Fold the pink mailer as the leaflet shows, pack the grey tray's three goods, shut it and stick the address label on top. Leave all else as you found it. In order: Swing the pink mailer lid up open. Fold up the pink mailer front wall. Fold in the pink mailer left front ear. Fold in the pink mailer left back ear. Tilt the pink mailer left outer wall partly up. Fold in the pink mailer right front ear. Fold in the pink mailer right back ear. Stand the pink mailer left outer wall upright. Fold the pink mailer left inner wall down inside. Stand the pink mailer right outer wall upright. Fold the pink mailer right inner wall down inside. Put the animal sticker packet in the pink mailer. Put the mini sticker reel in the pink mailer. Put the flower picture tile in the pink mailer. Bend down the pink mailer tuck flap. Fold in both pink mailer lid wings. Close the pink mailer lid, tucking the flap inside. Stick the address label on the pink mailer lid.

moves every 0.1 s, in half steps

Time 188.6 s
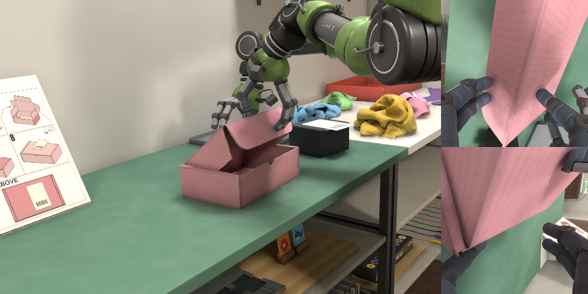C515 R500569534454561436465421450072t500455645i512544647m488544647e593508518 L520557512489599509414486549056t500537646i512464646m488463646e564513416

Rt500499500 L493538504510500514500
hold
L497516503m500503501
L498506501503500503500m500504501
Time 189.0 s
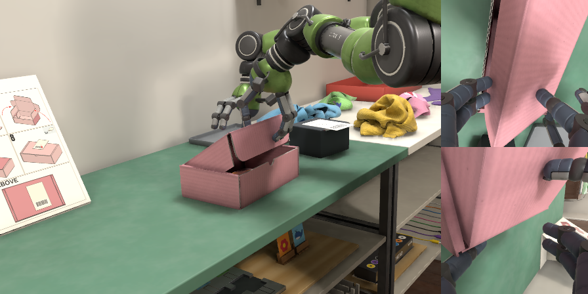C515 R500569534454561436465421450072t500455645i512544647m488544647e593508518 L520561513484598513415480548057t500537646i512464646m488462646e565514414

Lt500500499
Li500501500m500505500
Lt500501500
L501506498503500505500m500505500
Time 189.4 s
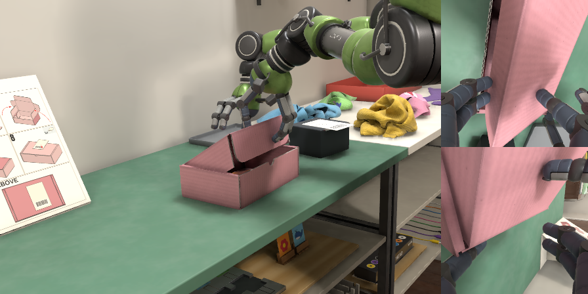C515 R500569534454561436465421450072t500455645i512544647m488544647e593508518 L519562513483598513415479548057t500537645i512464646m488462647e565514413

L507514494510500514500m500506500
L510524489516500521500
Rt500499500 L513528486519500526500
L515526488513500517500t500499500
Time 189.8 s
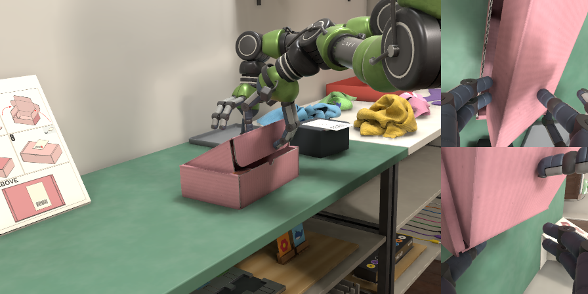C515 R500569534454561436465421450072t500454645i512544647m488544647e593508518 L521565512473594521418466546057t500538646i512464647m488464647e566514408

L516522491500500500500
L515518496488500485500m500504499
L512512499481500474500
L512510499477500469500i500502500
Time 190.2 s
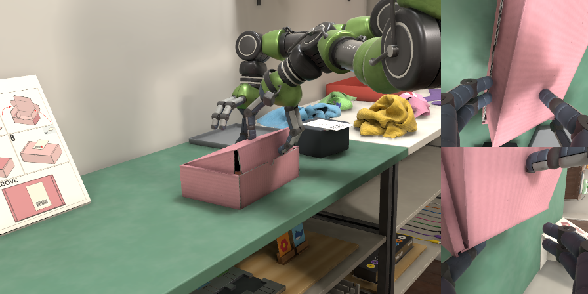C515 R500569534454561436465421450073t500454645i512544647m488544647e593508518 L523567511479597516416474548059t500541646i512464647m488465647e566514408

L510506499477500467500t500493499i500504499m500505499
L508506500474502465500
L506504498474502465500t500492500i500504500m500504500
R500480508500502500500t500508500i500492500m500492500 L507504494474502465500t500492499i500504500m500505499
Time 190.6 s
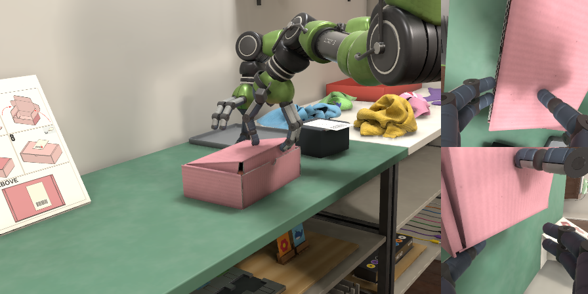C515 R500569534454561436464421450073t500454645i512544647m488544647e593508518 L524568511497600502413496550053t500538645i512468646m488467646e564513416

R501446527502504499500t500512500i500488500m500489500 L510508491475500467500t500494500i500502501m500504500
R522432529505520497500t500512500i500488500m500488500 L513514488475500467500i500501500
R562442514510544491500t500512500i500488500m500488500 L515516488475500469500t500502501i500494501m500494501
R599466492513566488500t500512500i500488500m500488500 L515498488481500474500t500504501
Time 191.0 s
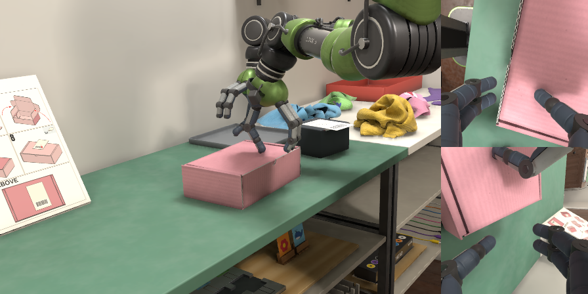C515 R505561538448565445455424453044t500469646i512530647m488530647e597509517 L526570509514598489415517549050t500535645i512467647m488468647e561512424

R620482478518580489500t500506499i500495499m500495499 L511460489i500495500
R624488477521586494500t500502500i500497500m500497500 L497440497493488483500m500498500
R619492481523588500500t500505499i500496499m500495499 L473434514500468475500
R610496485525588508500t500513496i500490497m500489497 L450446524501448465500t500499500
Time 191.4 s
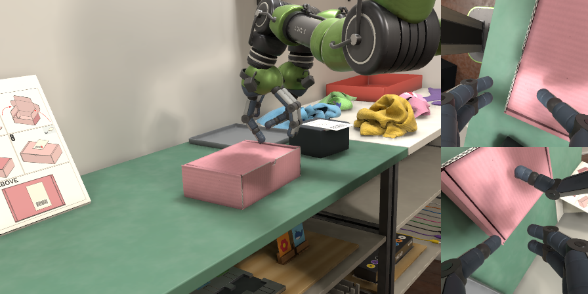C515 R524559536432571482435430471030t500476645i512524646m488523646e622514501 L525562509526596488413529540057t500538646i512464647m488464647e559511428

R601500490526588514500t500502500i500498500m500498500 L434456532503434456500
R596504495528586521500m500502501 L428460534502428452500
R595506497529584530500 L428460534503424449500
R594508502529580538500 L430458533503424449500
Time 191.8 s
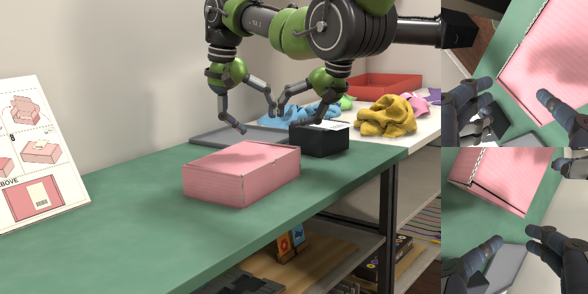C515 R539560536426562527434425492028t500477645i512522646m488522647e647510492 L515555516553585505415552506056t500537646i512464646m488464647e548506438

R595512506526578545500 L432458533503422449500
R596518510524574550500 L432460533503424449500t500508500i500492500m500492500
R599524515521572556500 L432462533503424449500t500512500i500488500m500488500
R607528519518568561500 L443468528503436458500
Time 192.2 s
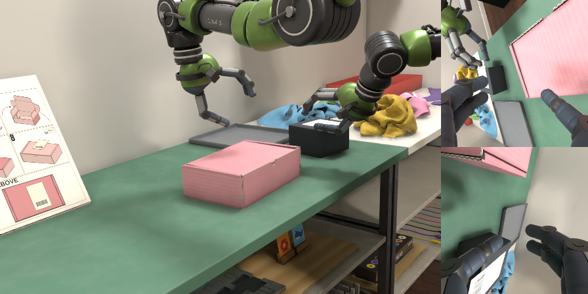C515 R554563539432536564455411503029t500476645i512523646m488523647e665504497 L504548522567567532438574475072t500546646i512456647m488456647e536501443

R618534522515562562500 L463480516
R628536524510554561500 L485490506501480487500
R639536523507546556500 L498496501
R619528520504536545500 L501498498500498500500
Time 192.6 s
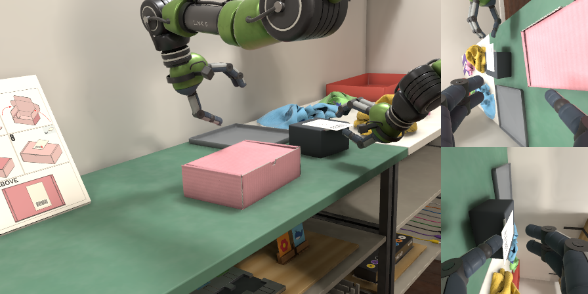C515 R574568543446512584488401506029t500476645i512523646m488523647e674499509 L501546524567561541448579468079t500549646i512453646m488453647e532499443

R578518512
hold
hold
hold
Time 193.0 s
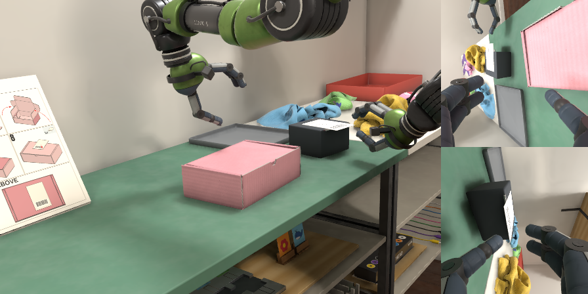C515 R581570545451507587496400506029t500476645i512523646m488523647e675497516 L501547524567561541448579467079t500549646i512452646m488453647e532499443

hold
hold
hold
R501498498
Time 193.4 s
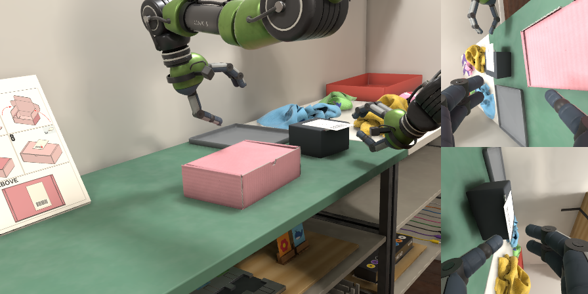C515 R581570545452507587496400506029t500476645i512523646m488523647e675497516 L501547524567561541448579468079t500549646i512452646m488453647e532499443

R501496498 L503498497
hold
hold
hold
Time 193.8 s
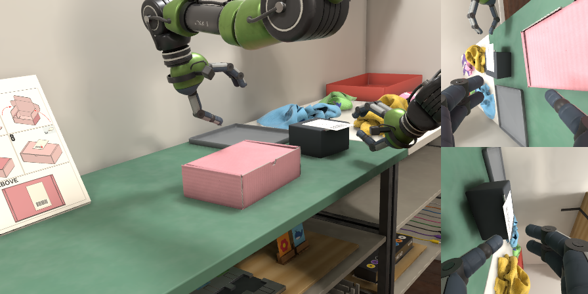C515 R581569545452507587496400506029t500476645i512523646m488523647e675497516 L501546524567561541448579468079t500549646i512452646m488453647e532499443

R493508512
R483516527500498500500
R474520540500496500500
R470516543500494500500
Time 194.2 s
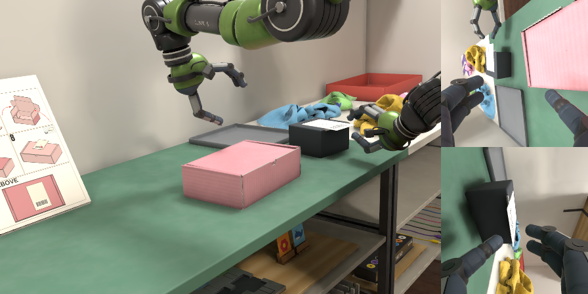C515 R579572550451508587496400507029t500476645i512523646m488523647e675498502 L501546524567561541448579468079t500549646i512452646m488453647e532499443

R472510543
R476506542
R482502534501498502500
R489500522
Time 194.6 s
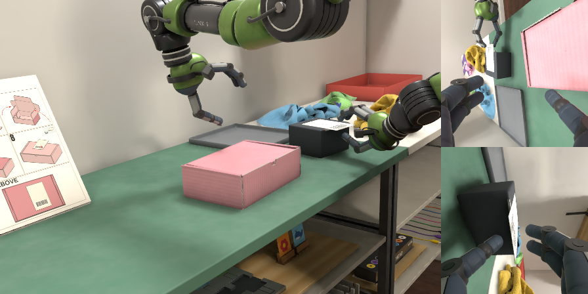C515 R575573556449507586497400506029t500476645i512523646m488523647e668500484 L501547523567561541448579468079t500549646i512452646m488453647e532499443

hold
hold
Rt500504500i500495500m500495500
hold
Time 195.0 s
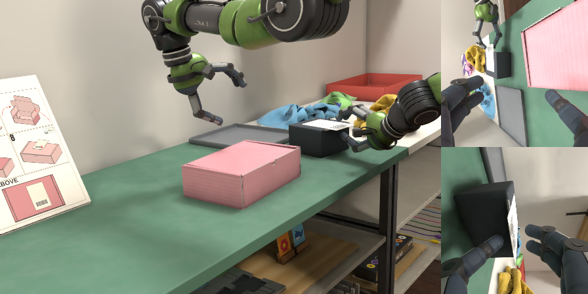C515 R574573557449507586497400506025t500478645i512521647m488521647e666501482 L501546523567561541448579468079t500549646i512452646m488453647e532499443

Rt500504500m500495500
Rt500504500i500495500m500495500
Rt500504500i500495500m500495500
Rt500504500i500495500m500495500
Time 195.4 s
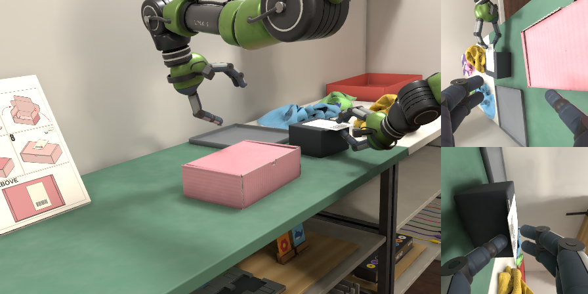C515 R574573557449507586497400506015t500483645i512515647m488515647e667501482 L501547523567561541448579468079t500549646i512452646m488453647e532499443

Rt500504500i500495500m500494500
Rt500504500i500495500m500494500
Rt500504500i500495500m500494500
Rt500504500i500495500m500494499
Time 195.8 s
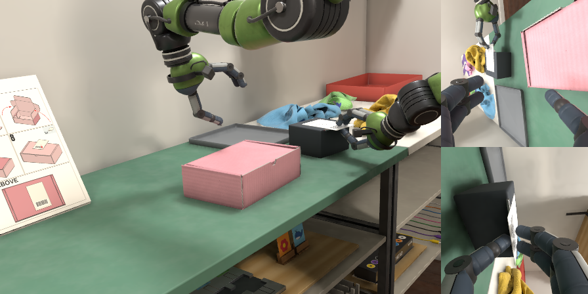C515 R574573557449507586497400506004t500488645i512509647m488508647e667501482 L501546523567561541448579468079t500549646i512452646m488453647e532499443

Rt500504500i500495500
Rt500504500i500495500m500497500
Rt500504500
Rt500505500i500499500m500499500
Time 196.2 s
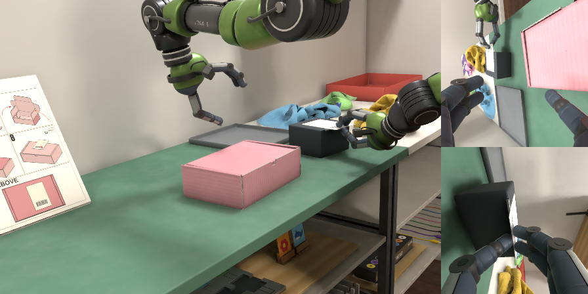C515 R574573557449507586497400506000t500490646i512506647m488506647e667501482 L501546523567561541448579468079t500549646i512452646m488453647e532499443

Rt500502499i500497499m500497499
Rt500504498i500495498m500495498
hold
Rt500505498i500494498m500495498
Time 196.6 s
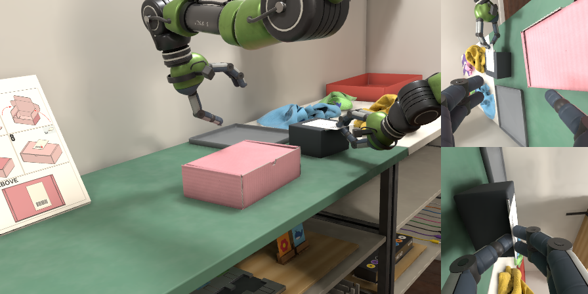C515 R574573557449507586497400506000t500491646i512505647m488506647e667501482 L501546523567561541448579468079t500549646i512452646m488453647e532499443

hold
Ri500495498
R501498498
R500484500
